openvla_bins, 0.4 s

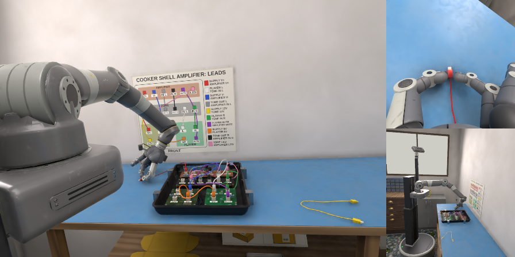R -253 247 1060, -49 87 -2, -46 -23 86, 12, tips 0 -19 158, 30 124 157, 0 17 160, -30 125 157. Base. Camera 437, -8 -98 -19

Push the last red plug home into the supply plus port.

127 131 128 128 128 128 20 128 128 128 128 128 128 128 128 128 128 128 128 128 128 128
